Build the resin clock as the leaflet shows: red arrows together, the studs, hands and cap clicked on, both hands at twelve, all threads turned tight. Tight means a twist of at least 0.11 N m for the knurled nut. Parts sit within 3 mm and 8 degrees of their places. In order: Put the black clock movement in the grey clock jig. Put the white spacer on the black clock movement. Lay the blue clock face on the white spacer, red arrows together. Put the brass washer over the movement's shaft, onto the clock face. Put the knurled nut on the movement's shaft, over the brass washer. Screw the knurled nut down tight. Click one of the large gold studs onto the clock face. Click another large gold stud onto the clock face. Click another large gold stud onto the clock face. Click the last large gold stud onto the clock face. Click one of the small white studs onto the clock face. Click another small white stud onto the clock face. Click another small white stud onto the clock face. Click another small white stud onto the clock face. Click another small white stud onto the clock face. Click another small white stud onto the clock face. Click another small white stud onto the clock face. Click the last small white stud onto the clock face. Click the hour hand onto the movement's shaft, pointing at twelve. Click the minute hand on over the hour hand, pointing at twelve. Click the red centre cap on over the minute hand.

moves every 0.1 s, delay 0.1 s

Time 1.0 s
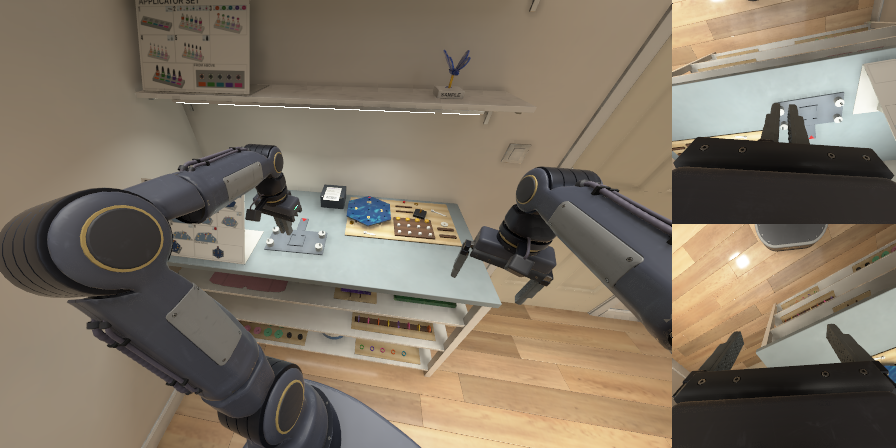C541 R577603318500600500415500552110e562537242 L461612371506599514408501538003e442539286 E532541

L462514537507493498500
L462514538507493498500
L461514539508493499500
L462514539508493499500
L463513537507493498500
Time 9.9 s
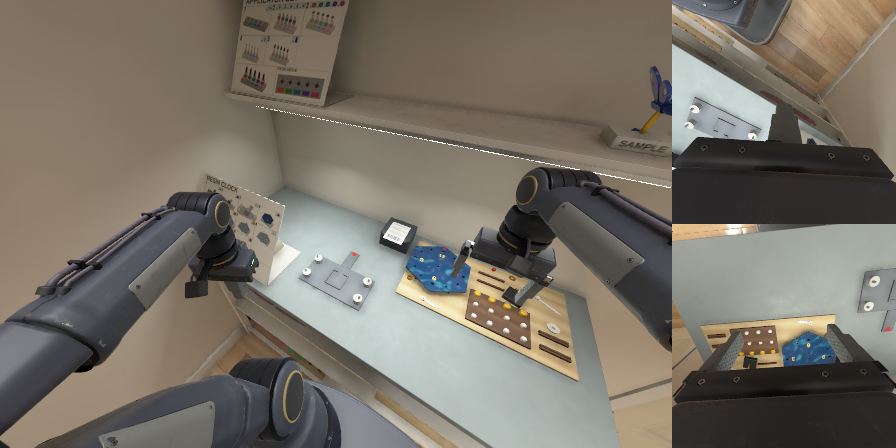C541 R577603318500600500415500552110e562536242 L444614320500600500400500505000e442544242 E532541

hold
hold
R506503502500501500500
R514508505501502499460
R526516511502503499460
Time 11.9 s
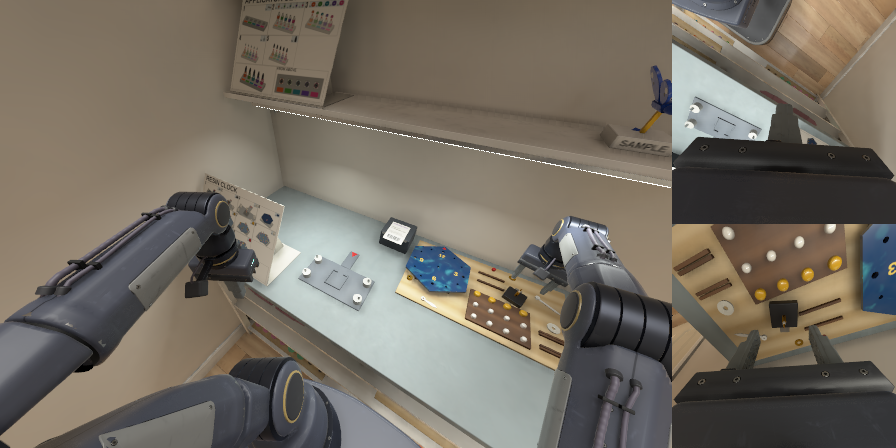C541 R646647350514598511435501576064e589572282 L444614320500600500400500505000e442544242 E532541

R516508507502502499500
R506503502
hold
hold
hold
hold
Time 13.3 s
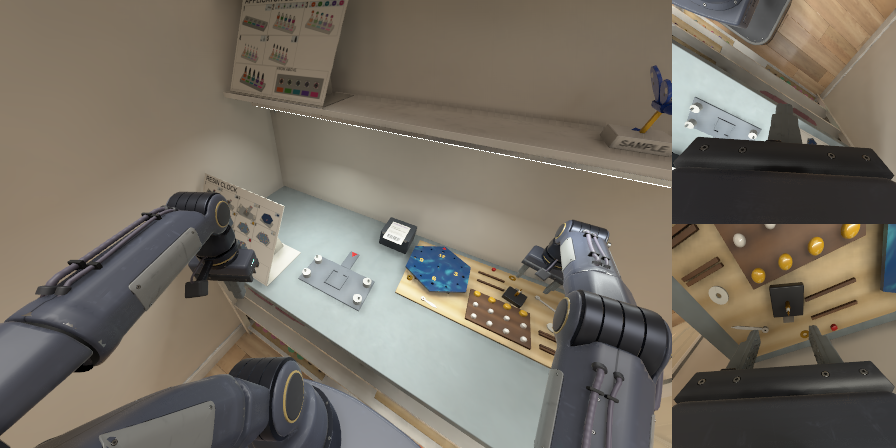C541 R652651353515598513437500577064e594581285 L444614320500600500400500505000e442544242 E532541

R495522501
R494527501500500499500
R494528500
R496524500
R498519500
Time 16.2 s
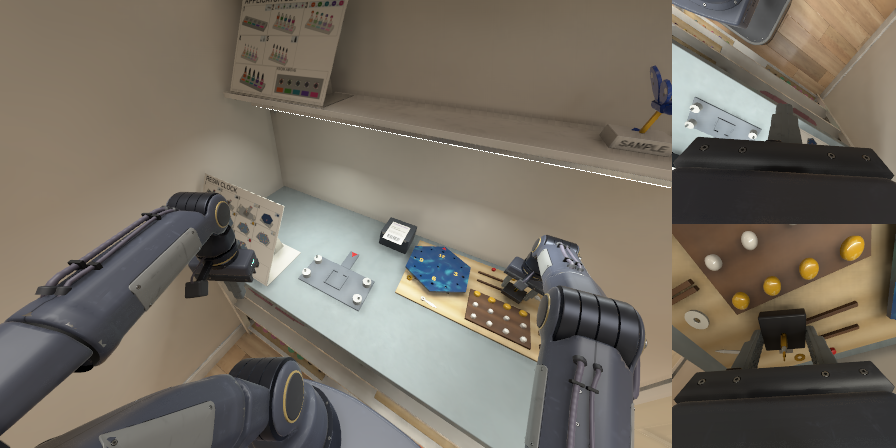C541 R643662355515598513436500577055e587579288 L444614320500600500400500505000e442544242 E532541

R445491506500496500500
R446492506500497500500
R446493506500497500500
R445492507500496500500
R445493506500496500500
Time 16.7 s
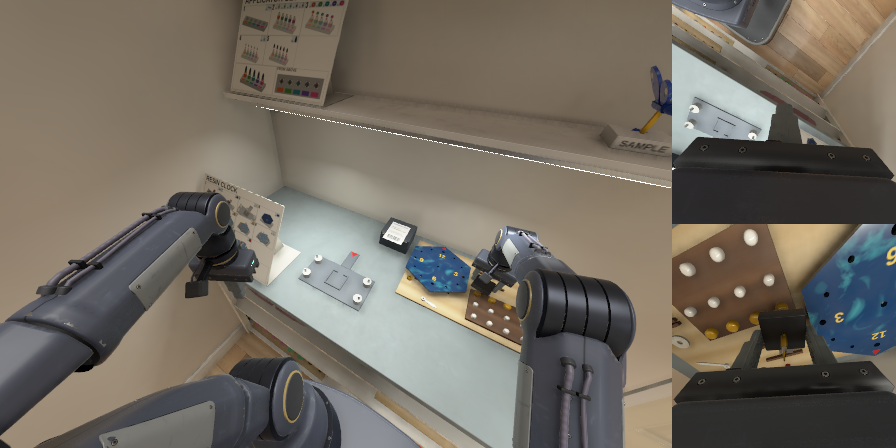C541 R617658358515598514431500573056e573569287 L444614320500600500400500505000e442544242 E532541

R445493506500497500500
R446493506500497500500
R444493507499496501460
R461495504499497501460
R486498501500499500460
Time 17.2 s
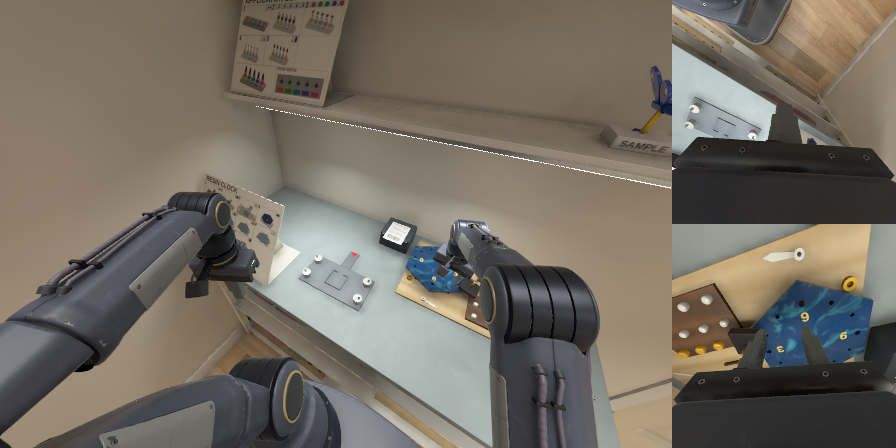C541 R587654362514598515426500568045e557564286 L444614320500600500400500505000e442544242 E532541

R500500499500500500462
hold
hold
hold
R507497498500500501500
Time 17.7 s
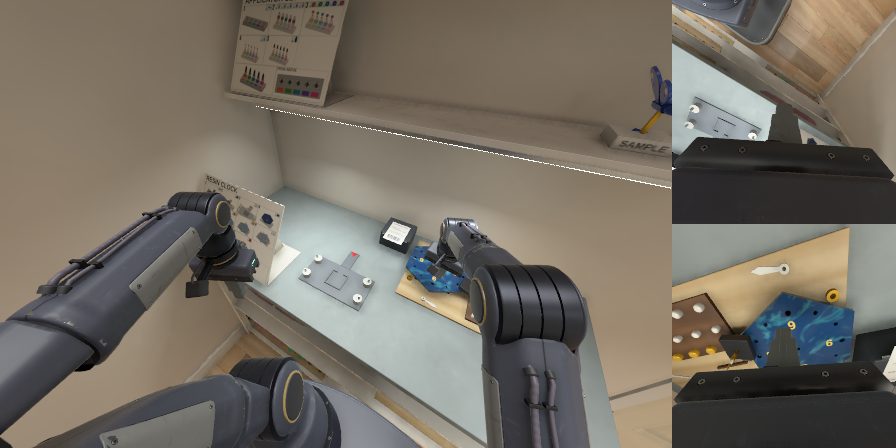C541 R584654363514598514426501567000e555564286 L444614320500600500400500505000e442544242 E532541

R516494496500500503540
R530490494501500506540
R541487493501500509540
R547485492501499510540
R546485492501499509540
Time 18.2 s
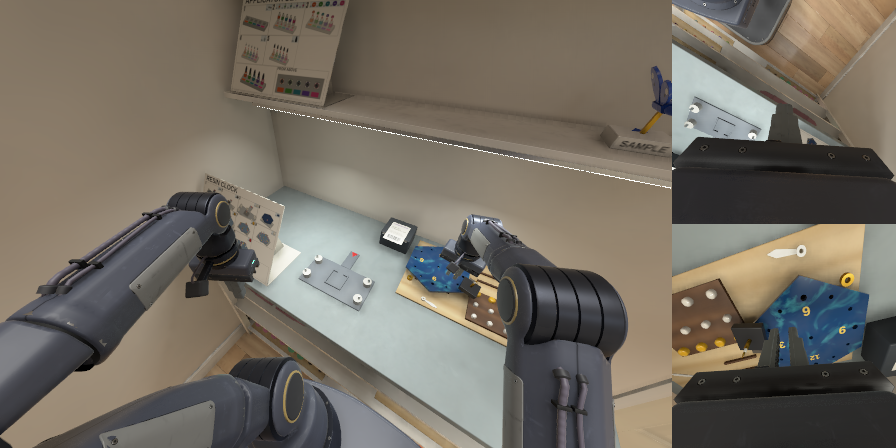C541 R595651361506599515426494567019e566563284 L444614320500600500400500505000e442544242 E532541

R533489494500500507540
R521492496500500505532
R510496498
hold
hold
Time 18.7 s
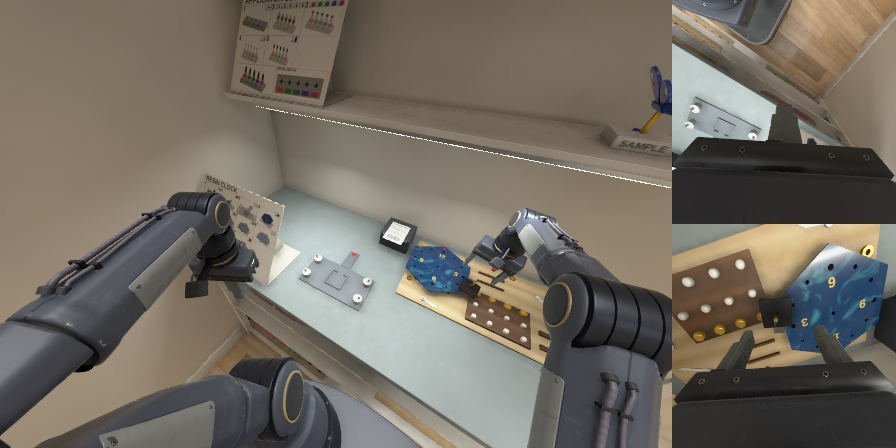C541 R611646359494599515427486566080e580566283 L444614320500600500400500505000e442544242 E532541

hold
R500506499
R500514499
R500523499
R500528499
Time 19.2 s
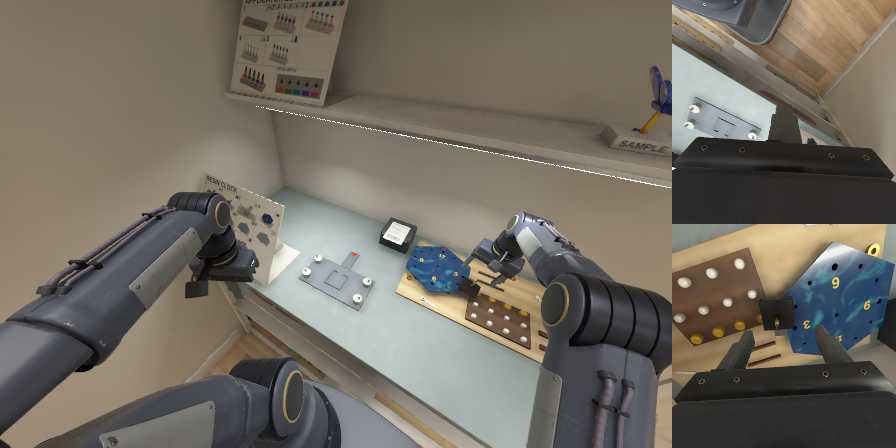C541 R611650359495599515427486566080e580567283 L444614320500600500400500505000e442544242 E532541

R500528499
R501523499
R500519499
R500514499
R500509499
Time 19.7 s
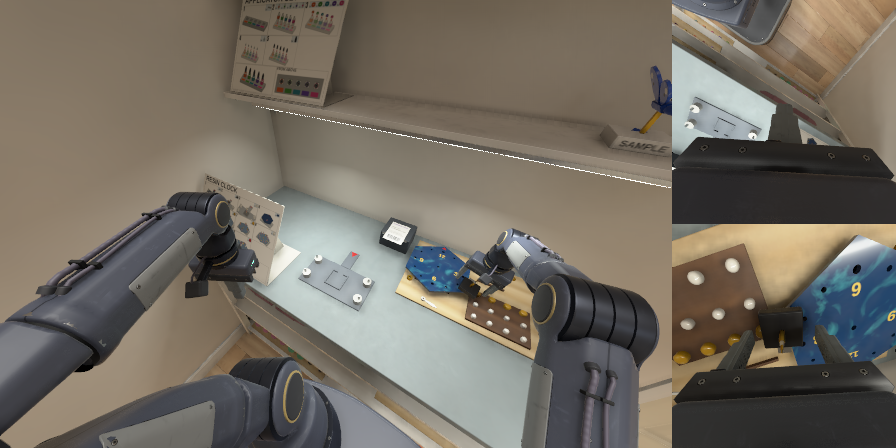C541 R611663359494599515427486566080e582572286 L444614320500600500400500505000e442544242 E532541

R500503499
R500500499
R500499499500500500460
R500499499500500500460
R500499499500500500460
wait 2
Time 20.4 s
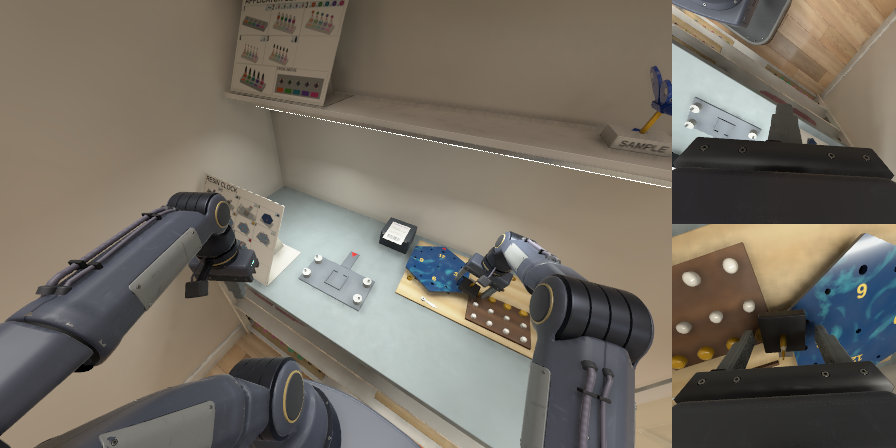C541 R611665359494599515427486566072e582573287 L444614320500600500400500505000e442544242 E532541

R499499499500500500460
R499499499500500500490
R500499499500500500490
R500499499500500500490
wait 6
R501500498
hold
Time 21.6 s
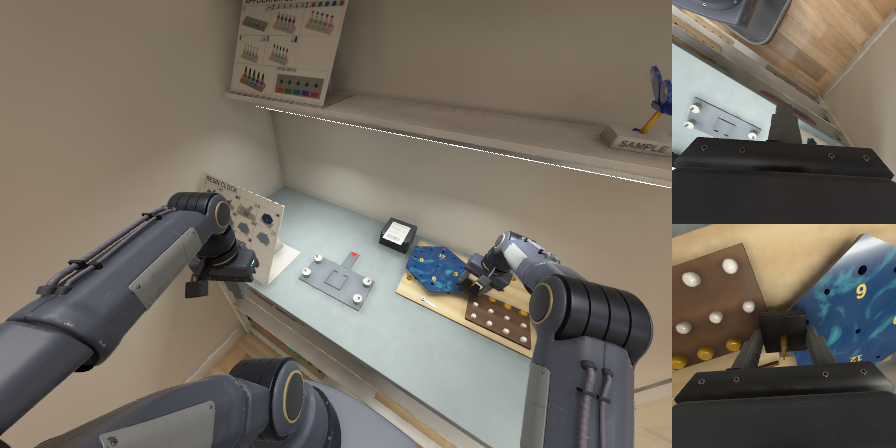C541 R611665359494599515427486566055e582573287 L444614320500600500400500505000e442544242 E532541

hold
R500499499
hold
R500498499
R500493499
R498486499
R490480500
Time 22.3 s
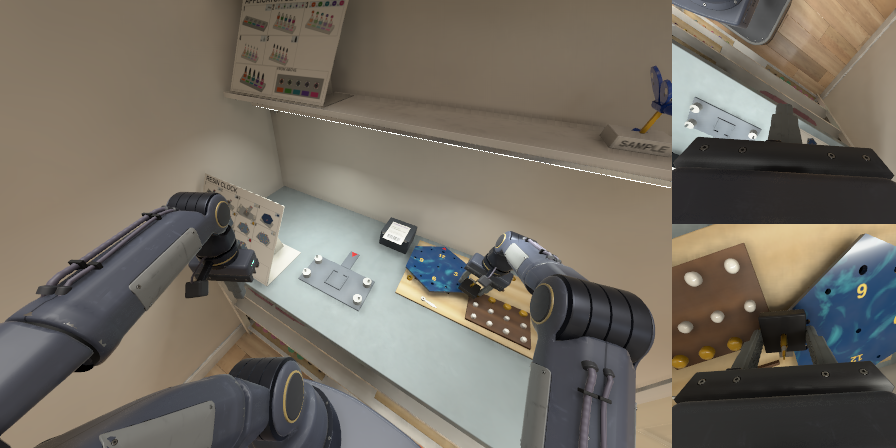C541 R611664359494599515427486566055e582573287 L444614320500600500400500505000e442544242 E532541

R479477502500499499500
R464481504500498499500
R452487505499498499500
R447492505499497498500e466490502
R447493506499497498500
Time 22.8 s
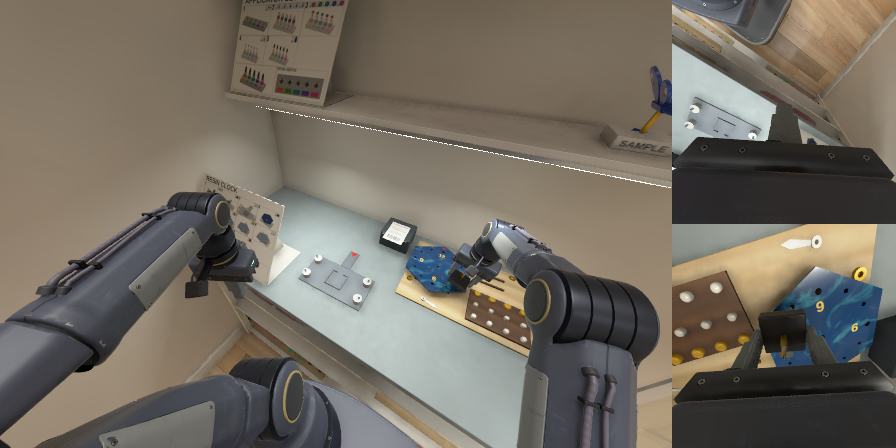C541 R594654361496599514425488565055e569565285 L444614320500600500400500505000e442544242 E532541

R444493506499497499500
R446493505499497499500
R447494505499497498500
R447494506499497498500
R445496506499497499500
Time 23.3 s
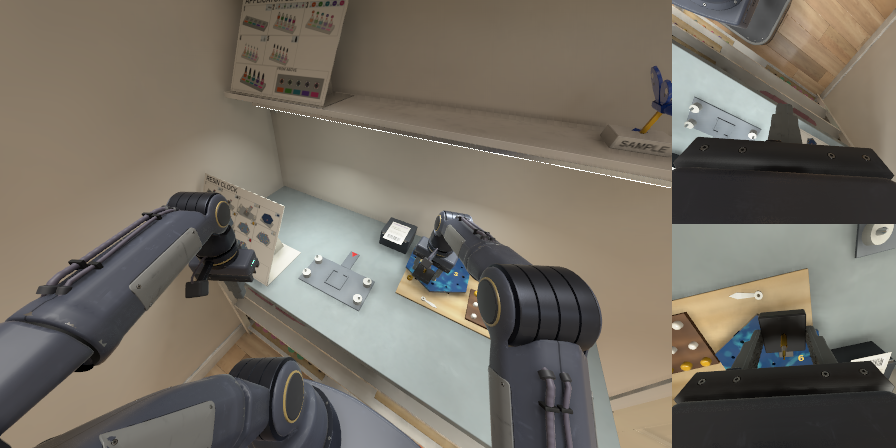C541 R568651364498599512421491561055e556563285 L444614320500600500400500505000e442544242 E532541

R445500506499497499500
R445503505499497498500
R446505506500498498500
R447507506500498499500
R446508505500497499500
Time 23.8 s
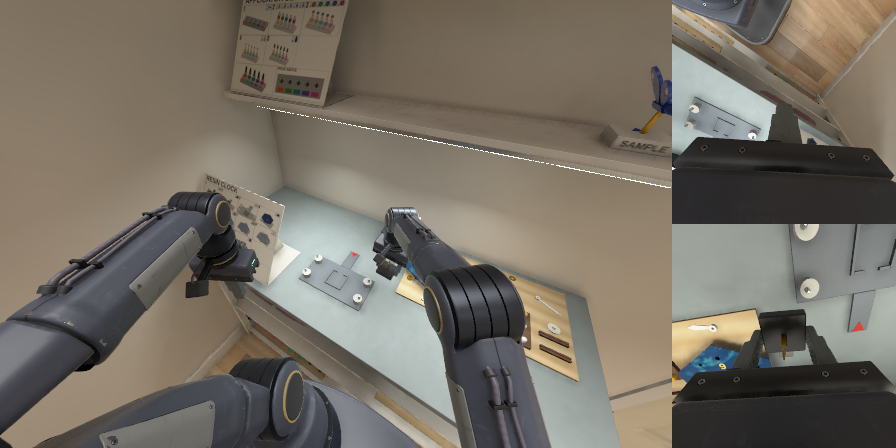C541 R538652368501599510418495557055e540568288 L445614320500600500400500505000e442544242 E532541

R446507505500497498500
R447507506499497498500
R447508506499497499500
R453509505500497499500
R463513503500498499500
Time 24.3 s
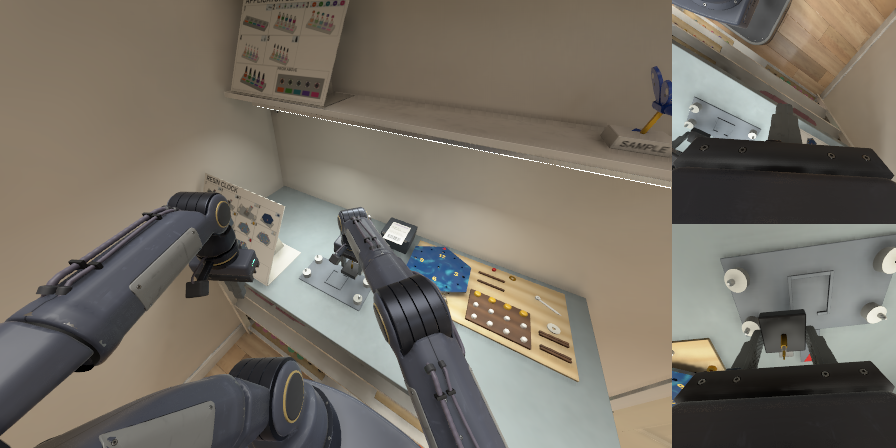C541 R507657371504600509415499552055e523585292 L445614320500600500400500505000e442544242 E532541

R476517502
R489515501
R497509500
R500504499
hold
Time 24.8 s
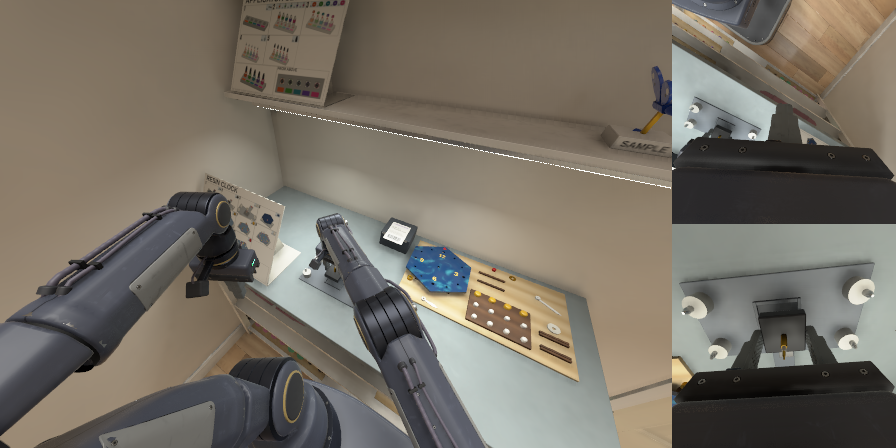C541 R498664373505600509414500551055e520593294 L445614320500600500400500505000e442544242 E532541

hold
hold
R503501498501499496500
R505503497502499493500
R505506496502500492500
